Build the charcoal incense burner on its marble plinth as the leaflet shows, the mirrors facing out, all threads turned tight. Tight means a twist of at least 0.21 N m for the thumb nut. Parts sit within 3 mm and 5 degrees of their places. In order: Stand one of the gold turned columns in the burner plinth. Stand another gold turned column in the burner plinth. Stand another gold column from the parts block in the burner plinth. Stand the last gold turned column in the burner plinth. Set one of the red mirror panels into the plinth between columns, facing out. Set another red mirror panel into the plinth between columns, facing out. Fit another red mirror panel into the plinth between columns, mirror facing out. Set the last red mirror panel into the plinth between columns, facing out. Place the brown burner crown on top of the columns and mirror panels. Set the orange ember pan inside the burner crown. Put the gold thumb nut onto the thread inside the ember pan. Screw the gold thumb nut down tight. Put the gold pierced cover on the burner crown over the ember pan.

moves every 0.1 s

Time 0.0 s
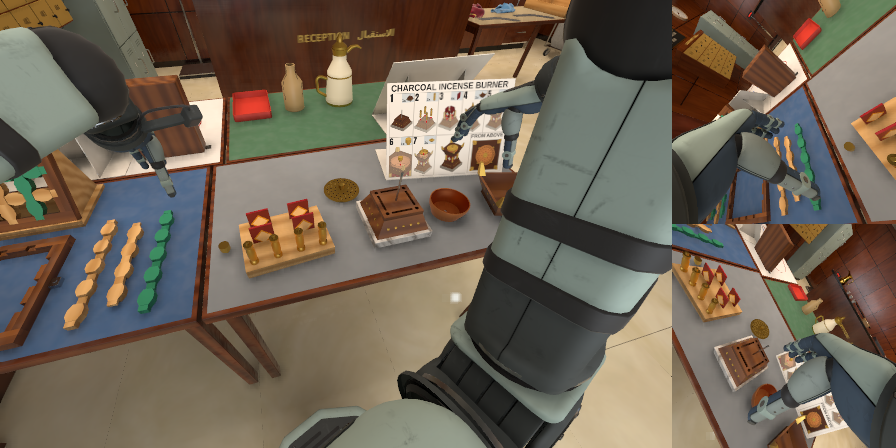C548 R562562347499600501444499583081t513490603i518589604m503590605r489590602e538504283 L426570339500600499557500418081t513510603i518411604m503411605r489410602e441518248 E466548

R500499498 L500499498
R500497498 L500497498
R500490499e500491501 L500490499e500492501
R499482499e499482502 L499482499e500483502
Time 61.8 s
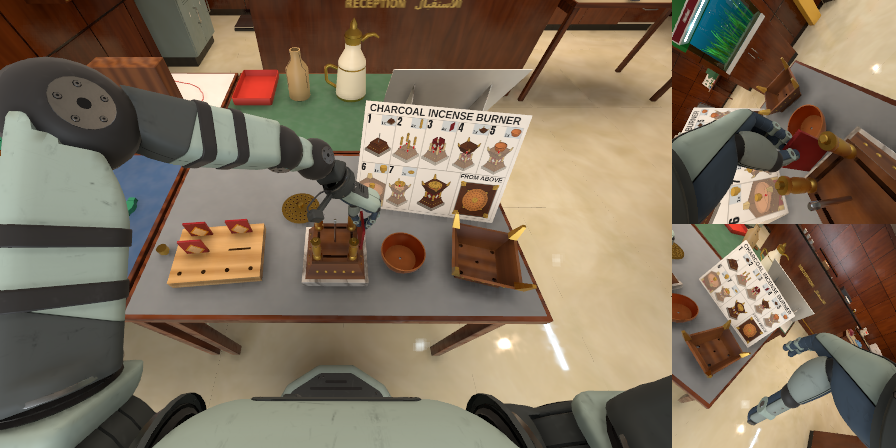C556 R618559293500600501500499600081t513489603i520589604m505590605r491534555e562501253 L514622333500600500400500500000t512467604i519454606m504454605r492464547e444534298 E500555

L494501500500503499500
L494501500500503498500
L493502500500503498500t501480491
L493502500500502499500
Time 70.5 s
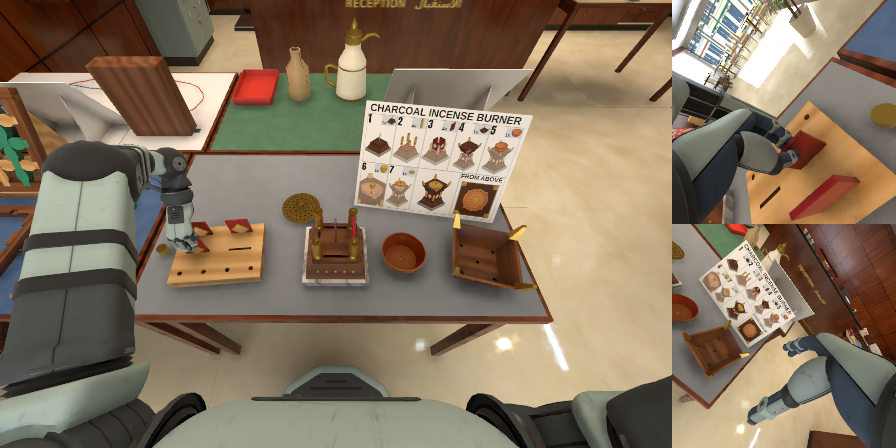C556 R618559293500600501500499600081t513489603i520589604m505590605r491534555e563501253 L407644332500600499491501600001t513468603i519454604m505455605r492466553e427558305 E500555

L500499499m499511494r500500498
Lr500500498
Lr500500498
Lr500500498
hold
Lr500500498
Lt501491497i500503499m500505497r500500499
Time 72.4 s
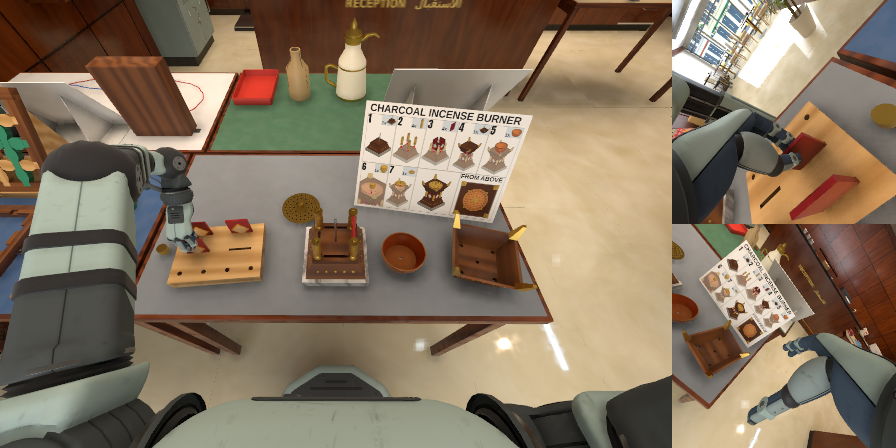C556 R618559293500600501500499600081t513489603i520589604m505590605r491534555e563501253 L407644332500600499491501600006t512472605i520456606m505453605r492466555e427558305 E500555

Lt502482494i498506497m499508497r500500497
Lt502479491i497509495m499509495
Lt502481492i497510495m500508496
Lt502482493i498511495m500508496r500500498
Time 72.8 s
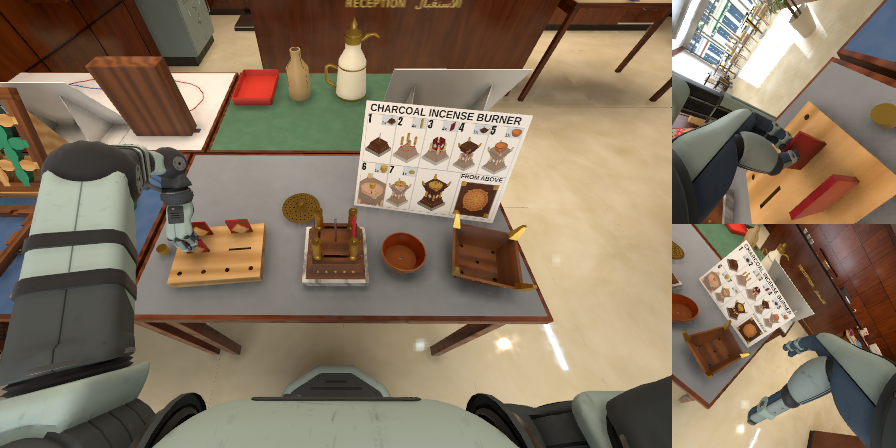C556 R618559293500600501500499600081t513489603i520589604m505590605r491534555e563501253 L407644332500600499491501600001t512469604i518455605m505455604r492466553e427558305 E500555

Lr500500498
Lr500500498
Li497510496r500500498
hold
L500494499m499508496r500500498
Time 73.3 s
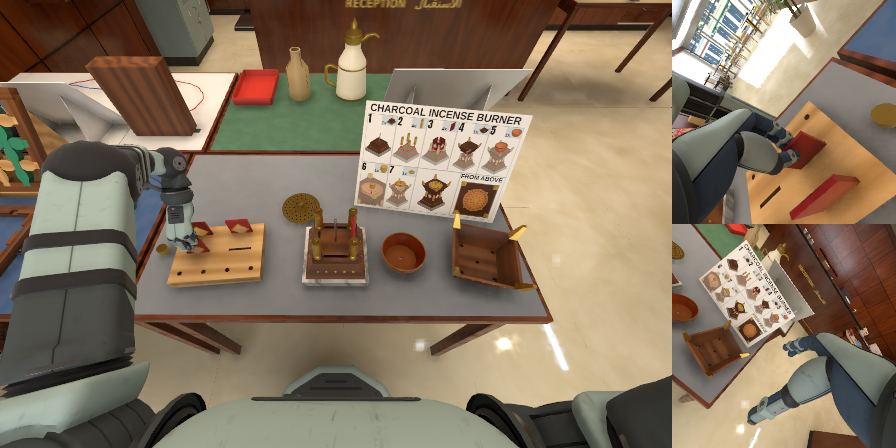C556 R618559293500600501500499600081t513489603i520589604m505590605r491534555e563501253 L407644332500600499491501600001t513469604i519455605m506455604r492466550e427558305 E500555

L500485499
L500477499
L501473499r500499499
L507468502500493501500
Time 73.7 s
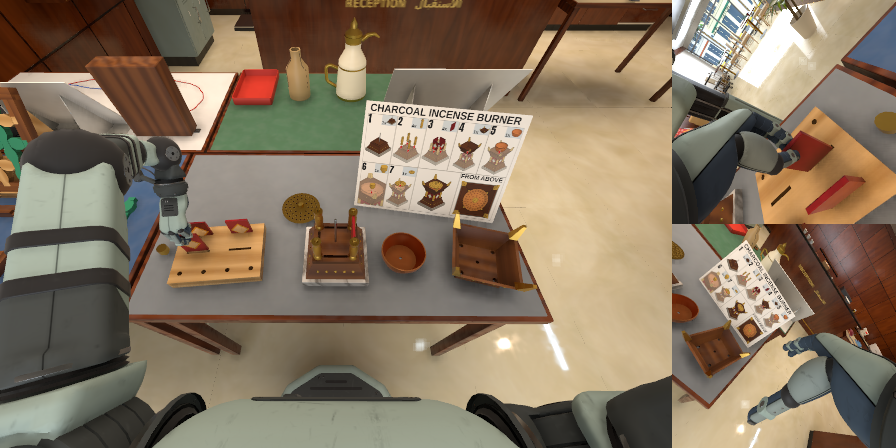C556 R618559293500600501500499600081t513489603i520589604m505590605r491534555e563501253 L407636333500600500491500600001t513469604i519455605m506455604r492466548e427553304 E500555

L516460506500481501500
L526460510500470500500
L535469514500462499500r500499499
L541481518500458499500
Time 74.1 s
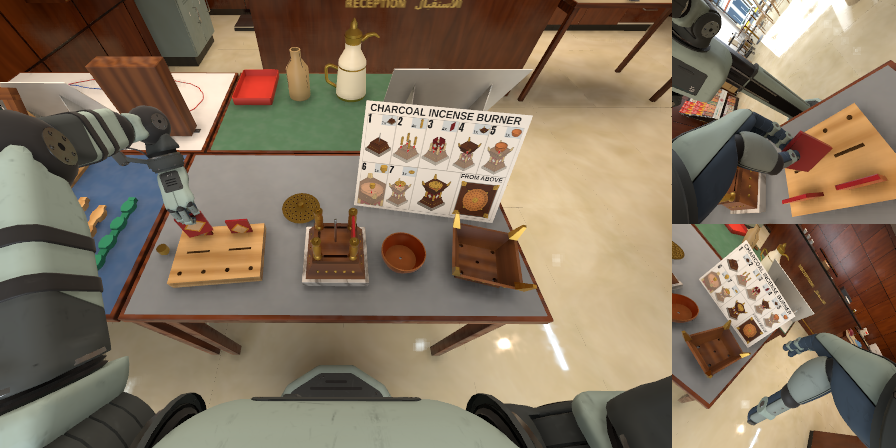C556 R618559293500600501500499600081t513489603i520589604m505590605r491534555e563501253 L418621337500600500453500588001t513469604i519455605m506455604r492465548e420544298 E500555

L543492519500457500500
L543498519500457500500
L543499518501457500500
L542499516501456499500
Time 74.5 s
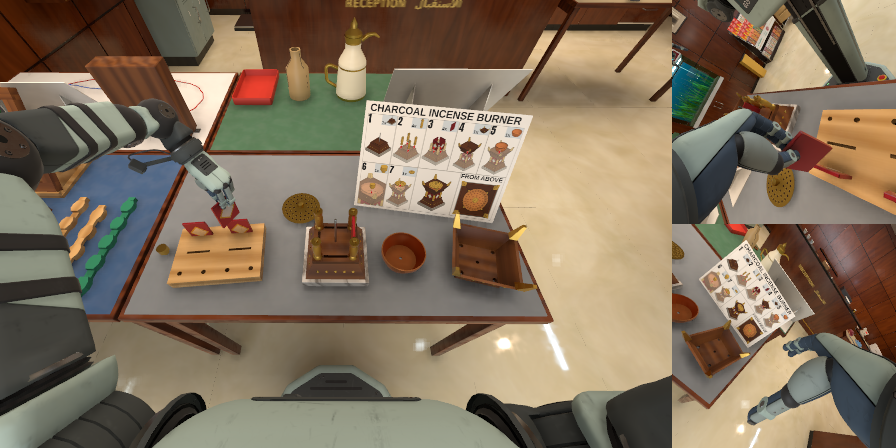C556 R618559293500600501500499600081t513489603i520589604m505590605r491534555e563501253 L436619346499600499410500543001t513469604i519455605m506455604r492464547e415541294 E500555

L542499514501456499500
L542500513501456500500
L543501511501455500500e499488492
L544501509501455500500e503489494
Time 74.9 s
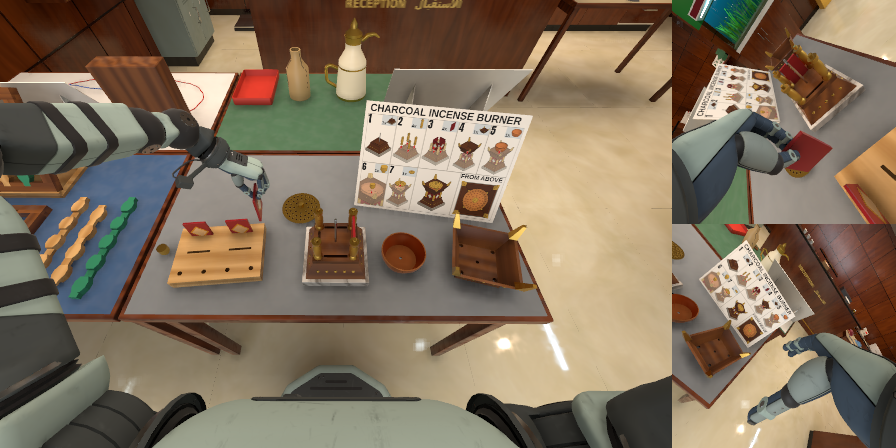C556 R618559293500600501500499600081t513489603i520589604m505590605r491534555e563501253 L455619352500600499402500480001t513469604i519455605m506455604r492464547e414536290 E500555

L545500507501456500500t501483493m499509495
L546500505501456500500
L547500504501456500500
L549501502500457500500
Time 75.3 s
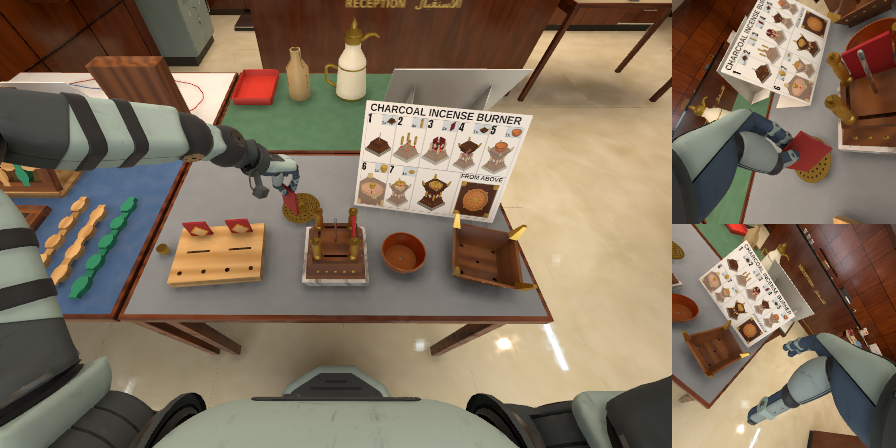C556 R618558293500600501500499600081t513489603i520589604m505590605r491534555e563501253 L474619355500600499434499424001t512469604i519456605m507455604r492464547e423530291 E500555

L551501500500458499500
L550502495501460499500
L546503487501464500500
L535504482500473500500
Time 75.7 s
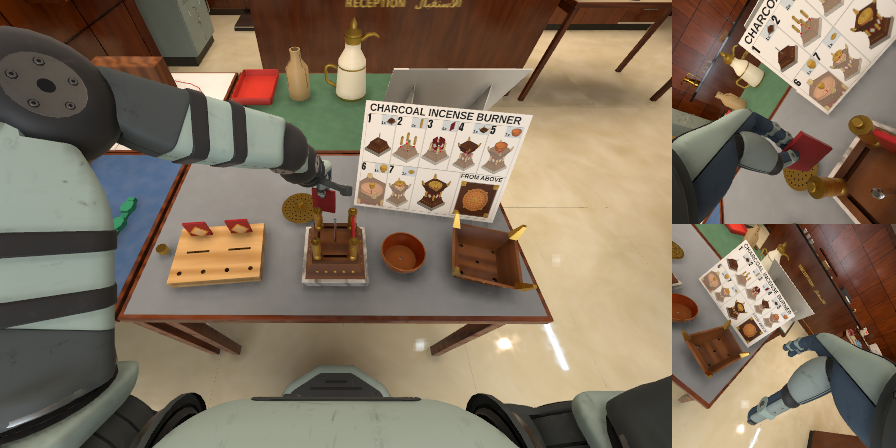C556 R618559293500600501500499600081t513489603i520589604m505590605r491534555e562501253 L494620354500600499486499401001t512469604i519456605m507455604r492464547e450527294 E500555

L518505481500486500500
L505503486500495500500
hold
L498500498i499509496m498510495
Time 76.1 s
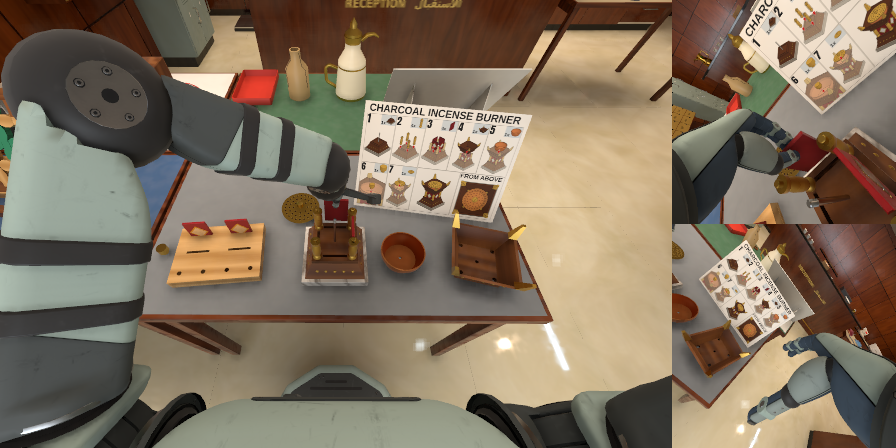C556 R618558293500600501500499600081t513489603i520589604m505590605r491534555e562501253 L499621348500600499499499400001t512469604i519456605m507455604r492464547e458527293 E500555

hold
hold
L500500498501500500500i498507497m497511494
L498500495502499500500
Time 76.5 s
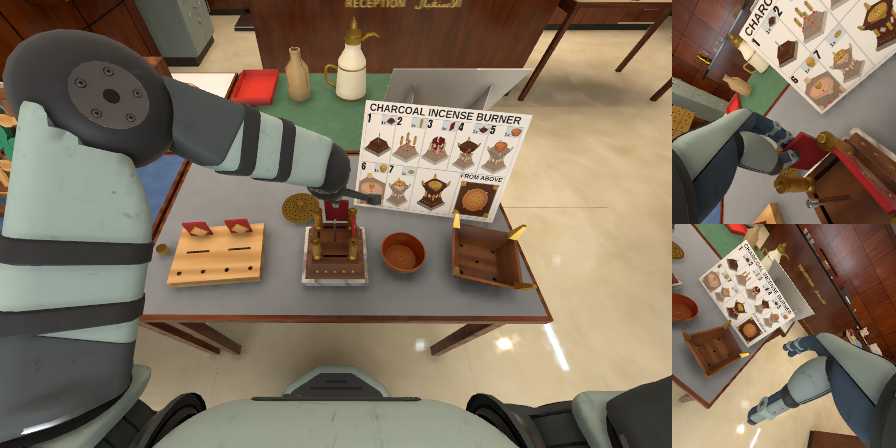C556 R618559293500600501500499600081t513489603i520589604m505590605r491534555e562501253 L499622348500600500499500400001t512469604i520456605m508456604r492464547e458527293 E500555

L497501494
L498501493501499499500
L499502494
L499502494
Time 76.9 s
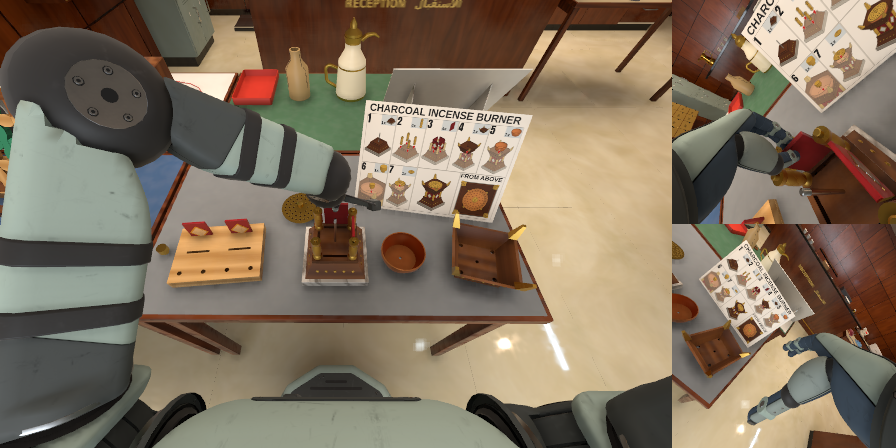C556 R618558293500600501500499600081t513489603i520589604m505590605r491534555e562501253 L499622346501600502501502400001t512469604i519456605m507456604r492464547e458527292 E500555

L499502494e500503503
L499502495
L499501496
hold
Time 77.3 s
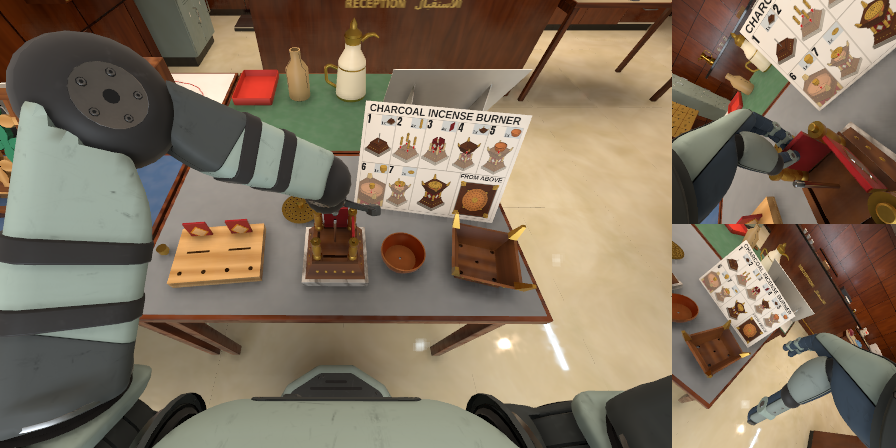C556 R618559293500600501500499600081t513489603i520589604m505590605r491534555e562501253 L499624344501600501501501400001t512469604i519456605m507456604r492464547e458527293 E500555

Lt502482493m497511493
hold
hold
L499500499i499508496m500507496
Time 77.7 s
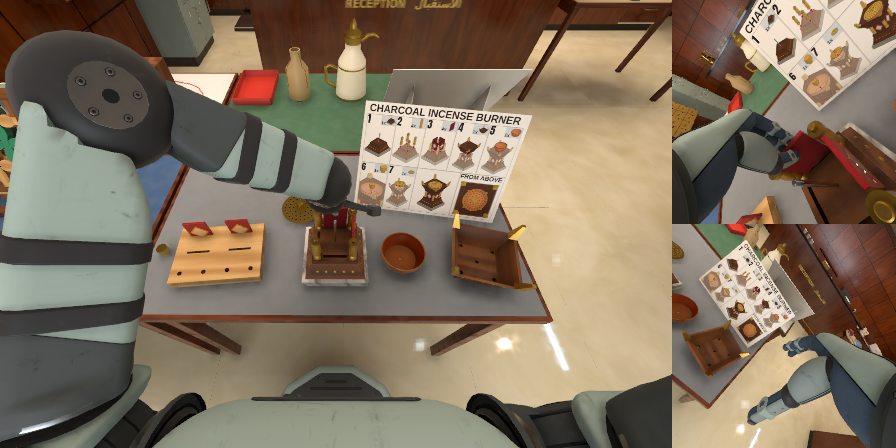C556 R618559293500600501500499600081t513489603i520589604m505590605r491534555e562501253 L499624344501600501501501400001t512469604i519455605m503457603r492464547e458527293 E500555

L499501499
L499502499m501506497
L499502499
L499502499
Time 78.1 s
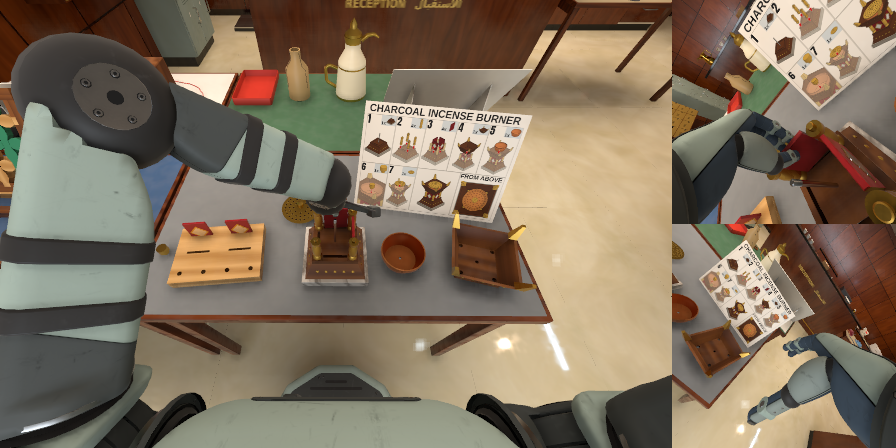C556 R618559293500600501500499600081t513489603i520589604m505590605r491534555e562501253 L499625344501600501501501400001t513469604i520455605m504456604r492464547e458528293 E500555

L499503499t501483493i498508497m500508495
L499503499
L499504499
L499499499
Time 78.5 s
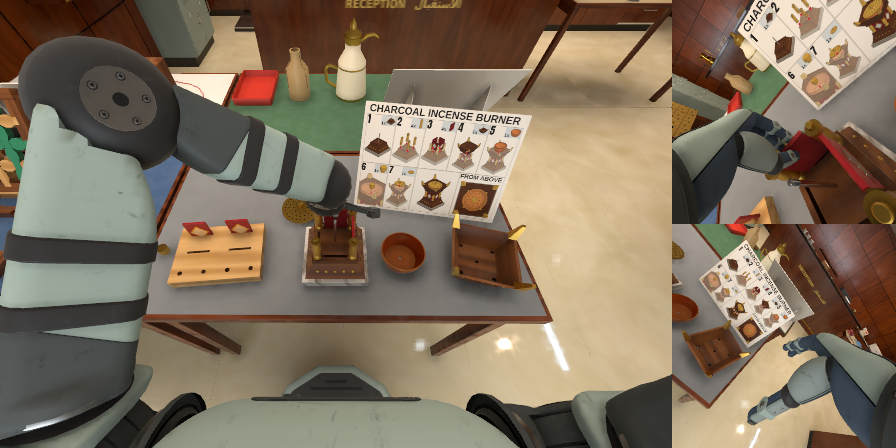C555 R618559294500600501500499600081t513489603i520589604m505590605r491534555e562501254 L499625345501600502501502400001t512469604i519455605m503456603r492464547e458528294 E500555

hold
hold
Lm501507497
hold
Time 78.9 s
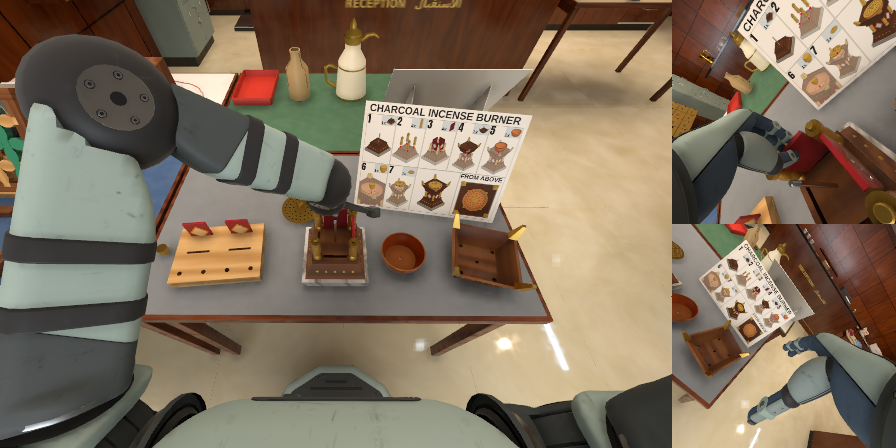C556 R618559293500600501500499600081t513489603i520589604m505590605r491534555e562501253 L499625344501600501501501400001t512469604i519455605m503456603r492464547e458528293 E500555

hold
L499499499m500509495
L499497500
L499497499500501500500
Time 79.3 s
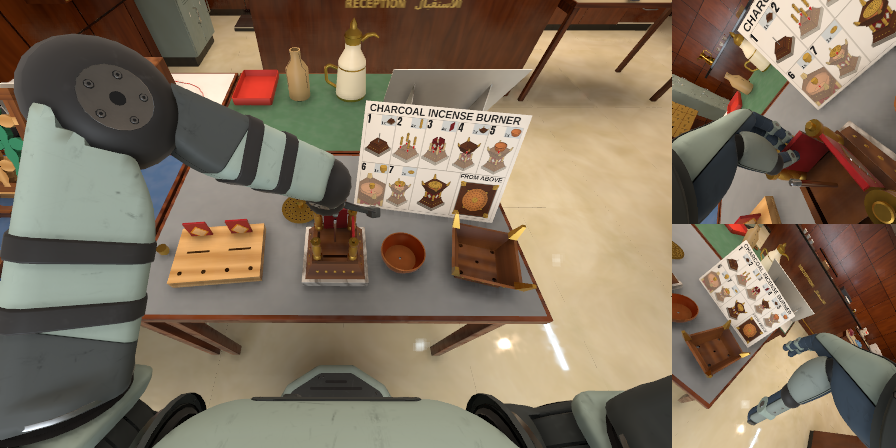C556 R618559293500600501500499600081t513489603i520589604m505590605r491534555e562501253 L499625344501600501501501400001t512469604i519455605m504456604r492464547e458528293 E500555

L500497499500503500500
L500498499499505500500
L499499499499505500500
L499500499499504500500
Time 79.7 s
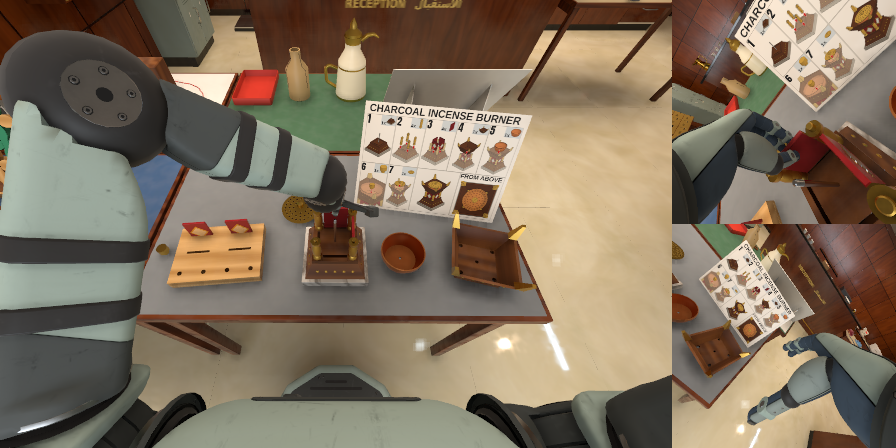C556 R618559293500600501500499600081t513489603i520589604m505590605r491534555e562501253 L499624344501600500495500400001t512469604i519455605m503456604r492464547e456527293 E500555

hold
hold
L500499499
hold
